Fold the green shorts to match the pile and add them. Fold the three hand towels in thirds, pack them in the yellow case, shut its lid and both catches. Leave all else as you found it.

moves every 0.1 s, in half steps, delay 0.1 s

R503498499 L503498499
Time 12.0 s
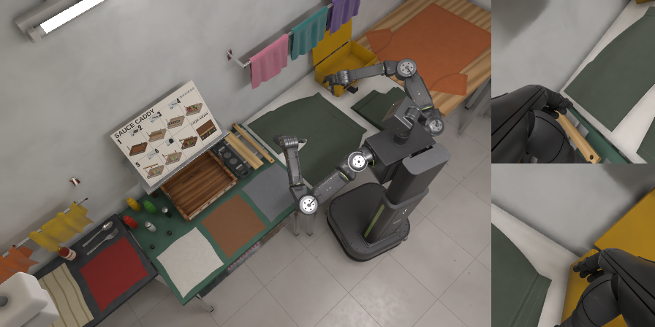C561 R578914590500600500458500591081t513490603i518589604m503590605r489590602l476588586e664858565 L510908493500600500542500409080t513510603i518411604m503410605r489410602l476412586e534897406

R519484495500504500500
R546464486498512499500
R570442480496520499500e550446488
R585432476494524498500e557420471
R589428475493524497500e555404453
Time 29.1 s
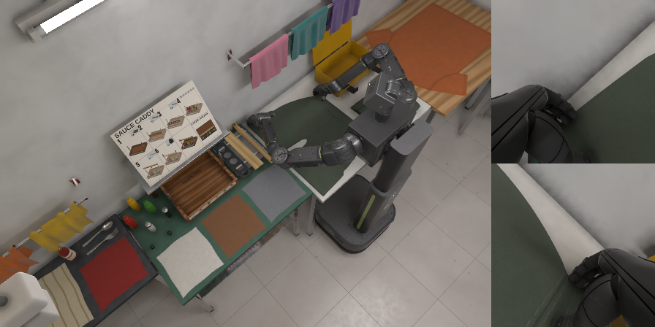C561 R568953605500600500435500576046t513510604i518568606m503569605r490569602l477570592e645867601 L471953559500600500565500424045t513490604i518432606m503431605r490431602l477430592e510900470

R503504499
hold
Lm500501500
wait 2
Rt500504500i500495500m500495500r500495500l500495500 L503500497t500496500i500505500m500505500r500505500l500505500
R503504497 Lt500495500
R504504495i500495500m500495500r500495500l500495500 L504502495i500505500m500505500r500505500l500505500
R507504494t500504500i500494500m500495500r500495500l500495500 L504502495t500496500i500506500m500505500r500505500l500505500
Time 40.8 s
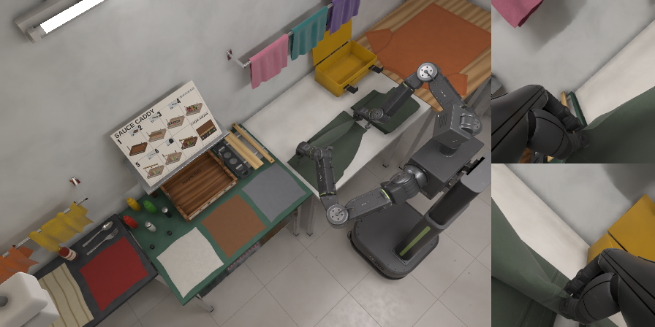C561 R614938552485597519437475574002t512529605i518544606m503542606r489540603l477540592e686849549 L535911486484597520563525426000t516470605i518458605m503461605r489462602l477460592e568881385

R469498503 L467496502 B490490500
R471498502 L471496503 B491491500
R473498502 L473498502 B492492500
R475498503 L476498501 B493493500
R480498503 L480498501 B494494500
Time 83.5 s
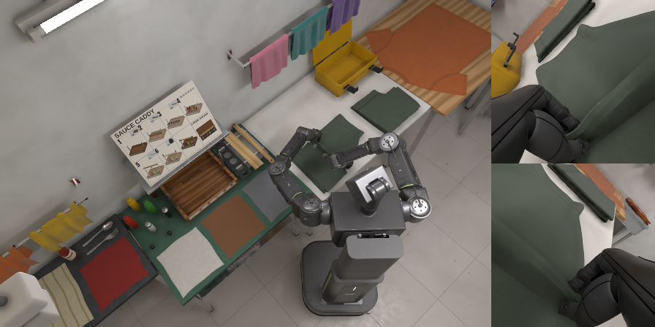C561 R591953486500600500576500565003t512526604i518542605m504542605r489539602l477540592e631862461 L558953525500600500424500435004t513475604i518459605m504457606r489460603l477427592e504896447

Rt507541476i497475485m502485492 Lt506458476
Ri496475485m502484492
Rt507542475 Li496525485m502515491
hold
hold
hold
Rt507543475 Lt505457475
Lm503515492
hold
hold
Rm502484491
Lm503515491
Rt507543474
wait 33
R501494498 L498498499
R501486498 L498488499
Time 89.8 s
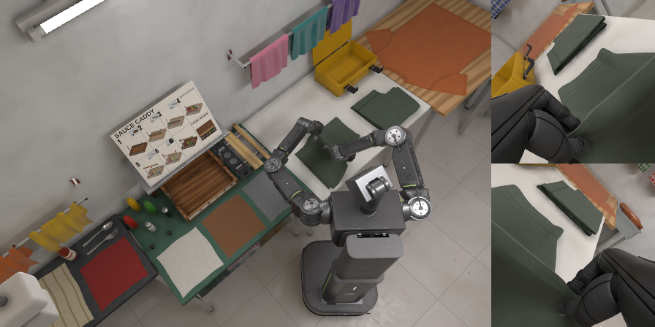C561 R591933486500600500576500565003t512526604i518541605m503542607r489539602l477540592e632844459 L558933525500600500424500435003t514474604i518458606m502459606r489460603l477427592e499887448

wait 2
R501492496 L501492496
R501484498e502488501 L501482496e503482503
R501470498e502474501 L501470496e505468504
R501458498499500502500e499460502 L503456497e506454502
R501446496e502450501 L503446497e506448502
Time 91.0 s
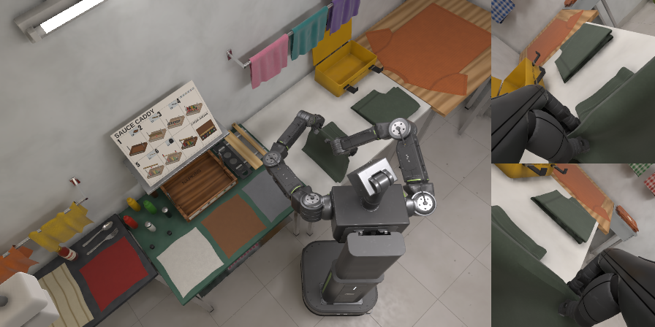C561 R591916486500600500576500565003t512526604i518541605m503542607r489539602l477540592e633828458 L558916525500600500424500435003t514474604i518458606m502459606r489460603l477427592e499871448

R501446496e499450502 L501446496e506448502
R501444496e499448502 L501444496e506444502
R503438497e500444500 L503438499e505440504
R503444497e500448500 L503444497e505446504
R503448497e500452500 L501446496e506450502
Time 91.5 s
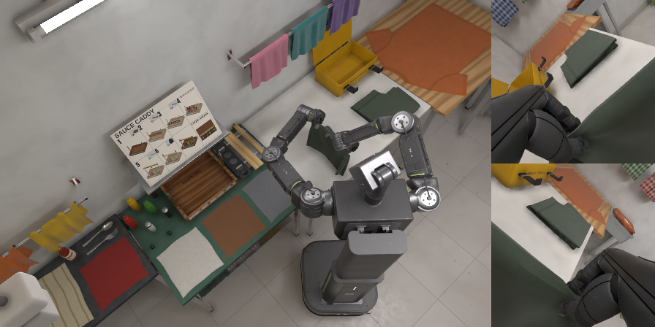C561 R591905486500600500576500565003t512526604i518541605m503542607r489539602l477540592e633819458 L558905525500600500424500435003t514474604i518458606m502459606r489460603l477427592e499862448

R501450496e499454502 L501448496e506450502
R501444498e499448502 L501442498e506446502
R501442498e499446502 L501442498e506444502
R503438497e500444500 L503438497e505442504
R503446497e500450500 L503444497e505446504
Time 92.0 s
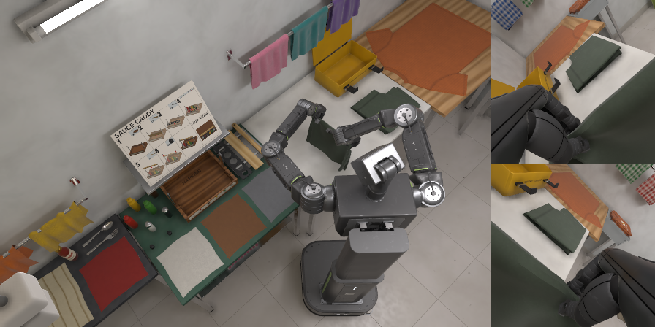C561 R591893486500600500576500565003t512526604i518541605m503542607r489539602l477540592e633805458 L558893525500600500424500435003t514474604i518458606m502459606r489460603l477427592e499848448

R503448497e500452500 L503446497e505450504
R501452496e499456502 L501450496e506452502
R501448496e499452502 L501448496e506450502
R501450496e497452501 L501450496e506448502
R503456497e497456503 L501456496e507452503
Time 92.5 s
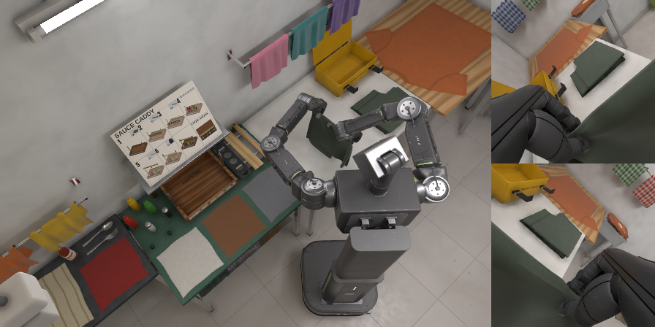C561 R591883486500600500576500565003t512526604i518541605m503542607r489539602l477540592e633794458 L558883525500600500424500435003t514474604i518458606m502459606r489460603l477427592e499838448

R503468497 L501468496e507466503
hold
L503492497
hold
hold
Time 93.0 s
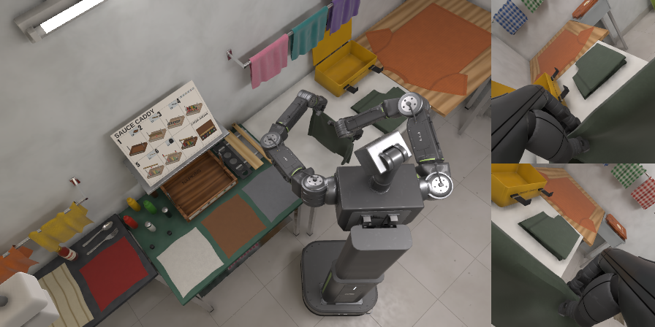C561 R591879486500600500576500565003t512526604i518541605m503542607r489539602l477540592e632790459 L558879525500600500424500435003t514474604i518458606m502459606r489460603l477427592e499834448

hold
hold
hold
hold
hold
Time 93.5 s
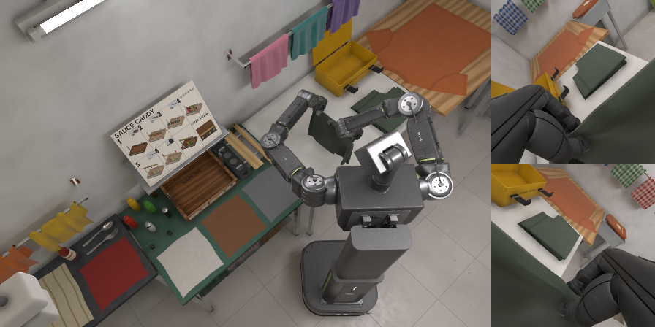C561 R591879486500600500576500565003t512526604i518541605m503542607r489539602l477540592e632790459 L558879525500600500424500435003t514474604i518458606m502459606r489460603l477427592e499833448

hold
hold
hold
hold
R514498508500490500500 L501496496500490500500
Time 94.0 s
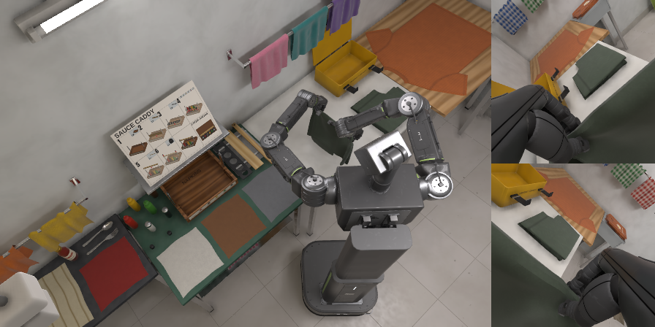C561 R591879486500600500576500565003t512526604i518541605m503542607r489539602l477540592e632790459 L558879525500600500424500435003t514474604i518458606m502459606r489460603l477427592e499833448

R525498518500480500500 L500496494500480500500
R535498527500474500500 L501496492500472500500
R538496528500472500500 L502496490500470500500
R538496528500470500500 L502498490500470500500
R536496529500470500500 L502498490500470500500
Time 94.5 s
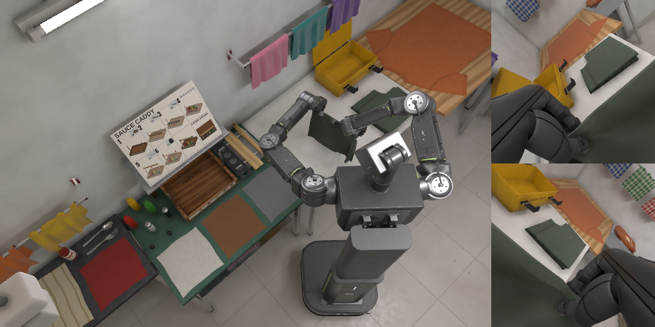C561 R596879491500600500566500575003t512527604i518541605m503542607r489539602l477540592e638789459 L558879524500600500435500424003t513474604i518458606m502459606r489460603l477427592e497833447

R535498531502470501500 L503498488500470500500t506458475
R532498532502470501500 L504496489500470500500
R532498532502470501500e556510499 L505496487500470500500
R532496532500470500500e558518499 L507496488499470502500
R532496534500470500500e561524498 L508498486499470502500
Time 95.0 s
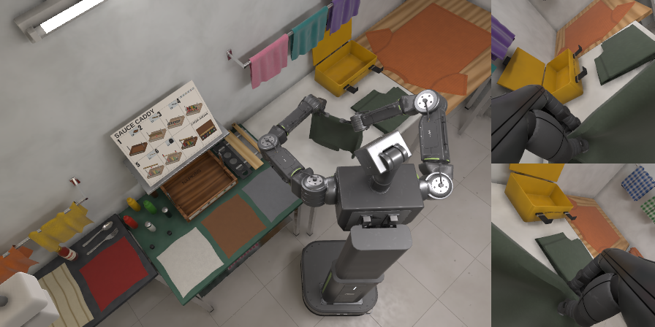C561 R603879499500600500546500589002t513527604i518542605m503541607r489538602l477540592e650789458 L558879522500600500455500411003t513474604i518458606m502459606r489460603l477427592e496834446

R532498534500470500500e564530497 L510498487499470502500
R529498535502470501500e560530496 L510498487500472500500
R527498534502470501500e561534494 L510496487500472500500
R527498534502470501500e557536492 L510496485500470500500
R525496536500470500500e555540492 L511496483500470500500
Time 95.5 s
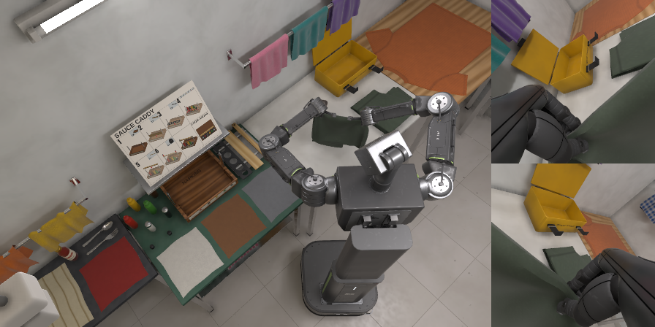C561 R608879506501600500528500596002t514527604i518542605m503541607r489538602l477540592e660793458 L560879520500600500472500404003t512474604i518458606m502459607r489460603l477427592e497835446

R525498536499470502500e542526491 L513498484500470500500
R524498537501470503500e531518493 L513498484500470500500
R522498537502470501500 L515498484500470500500
R519496533502472501500 L515496484502472501500e520492514
R513496522502480501500 L511498489501480503500
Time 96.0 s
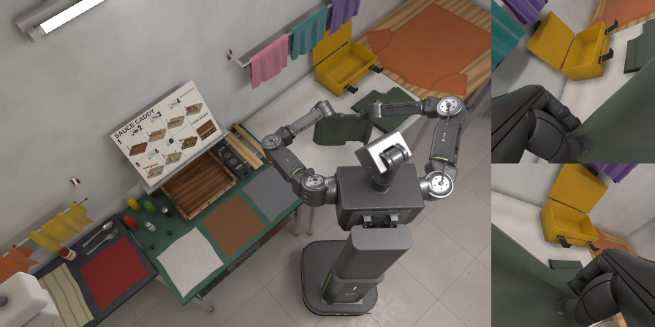C561 R613879515501600500504500600002t515527604i518542605m503540607r489538602l477540592e669798456 L563879517500600500495500400003t511474604i518458606m502459607r489460603l477427592e500836448

hold
R504498501500496500500
R501498498 L500496496500498500500
hold
hold
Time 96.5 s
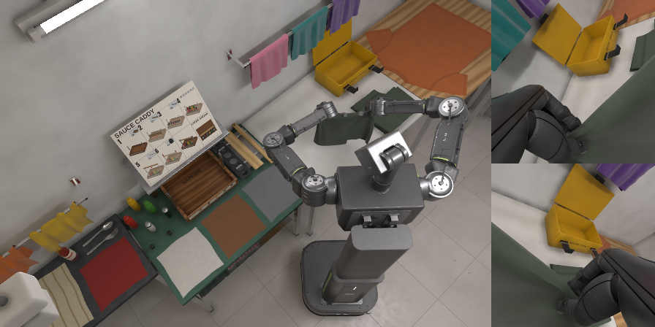C561 R614879517500600500499500600002t515527604i518542605m503540607r489538602l477540592e670799455 L563879517499600500500500400003t511474604i518458606m502459607r489460603l477427592e501835449

hold
L501498498
hold
R500496496
hold
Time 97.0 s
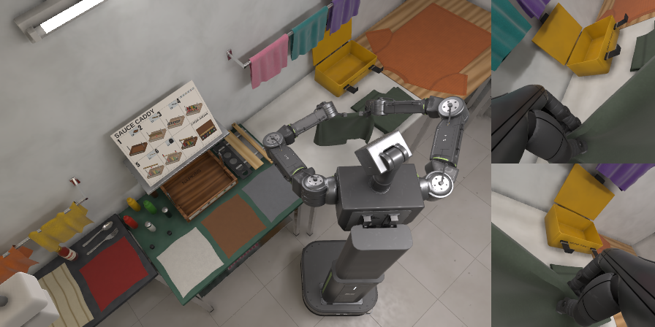C561 R614879517500600500499500600002t515527604i518542605m503540607r489538602l477540592e670799455 L563879517500600500501500400003t511474604i518458606m502459607r489460603l477427592e501835449

hold
R499498497
hold
hold
hold
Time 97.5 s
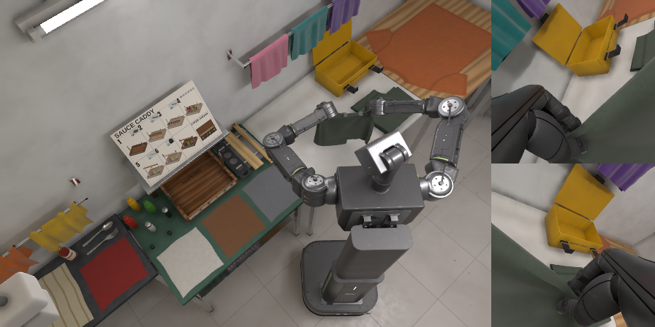C561 R614879517500600500499500600002t515527604i518542605m503540607r489538602l477540592e670799456 L563879517500600500501500400003t511474604i518458606m502459607r489460603l477427592e501835449

hold
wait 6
B501497502
B502492504
B504486507
B506481510
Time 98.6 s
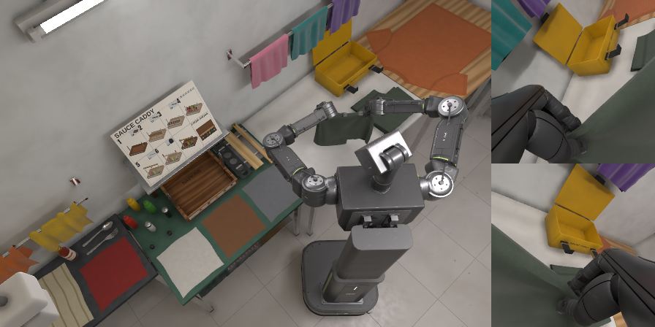C561 R614878517501600500499500600002t515527604i518542605m503540607r489538602l477540592e671799456 L563879517500600500501500400003t511474604i518458606m502459607r489460603l477427592e502835449

B508475514
B510470516
R503498497 B511465519
B513460521
B514455524
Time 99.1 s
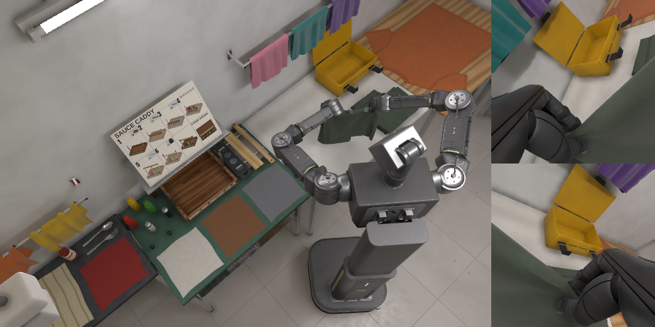C561 R620879523501600500494500600002t515527604i518542605m503540607r489538602l477540592e680799465 L570879520500600500506500400003t511474604i518458606m502459607r489460603l477427592e512835449

B516451526
B517447528
B519444530
B520441532
B521438534
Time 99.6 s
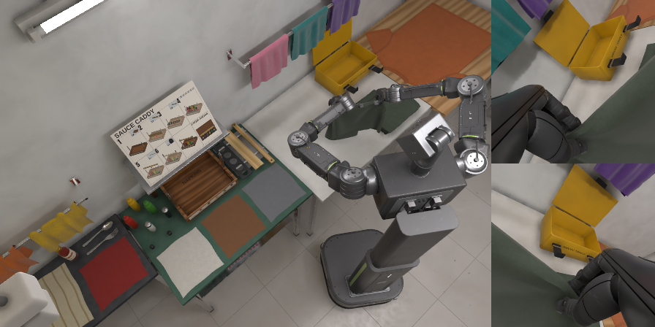C561 R632878536500600500483500599002t516527604i518542606m503540607r489538602l477540592e699799487 L582879527500600500517500401003t511474604i518458606m502459607r489460603l477427592e534835451

B521435535
B522433536
B523431537
B524430538
B524429538
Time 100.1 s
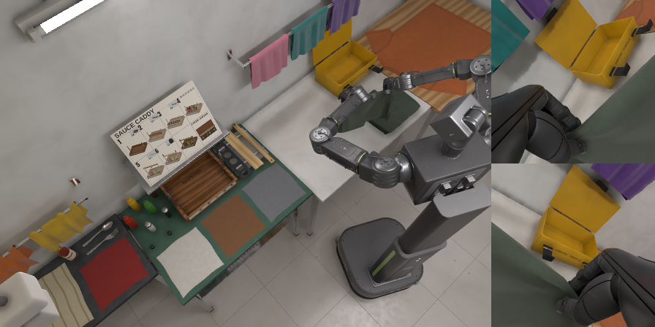C561 R644878553500600500470500595001t516527604i518542606m503540607r489538602l477540592e717799514 L596879538500600500530500405003t510474604i518458606m502459607r489460603l477427592e558835456

Rt503542474 B524429538
B524429538
B524430538
Ri496474484 B524430538
B523432537
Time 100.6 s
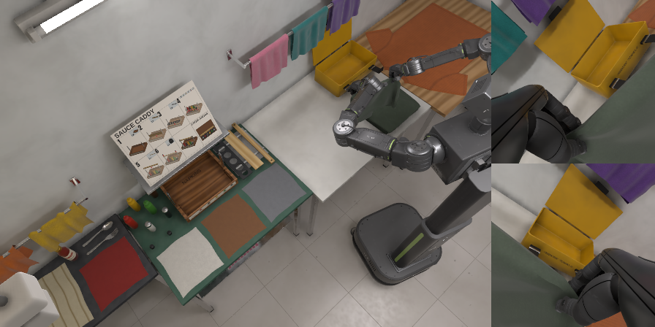C561 R653879571500600500459500591001t517527604i518542606m503540606r489538602l477540592e729799538 L607879550499600500542500409003t510474604i518458606m502459607r489459603l477427592e578835463

B522434536
B521436534
B520438533
B519441532
Lt509458475 B519445530
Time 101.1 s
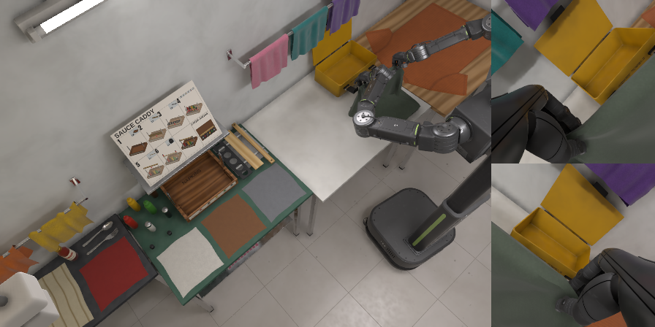C561 R661879592500600500446500584001t517528604i518543606m503540606r489538602l477540592e742799573 L618879565499600500554500416003t509474604i518458605m502458607r489459603l477427592e604835475

B517449528
B515453525
Lr502508496 B514457523
B513461521
B511466518
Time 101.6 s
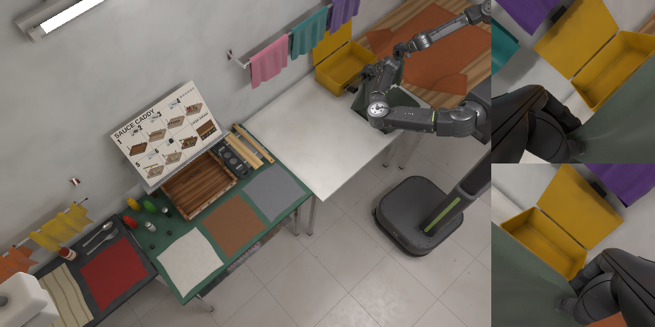C561 R664879607500600500438500579001t517528604i518543606m503539606r489538602l477540592e746799594 L625879576499600500562500421003t509474604i518458605m502458607r489460603l476427592e618835485

B509471515
B507477512
B505482510
B503488507
Ri496473484 B502494504
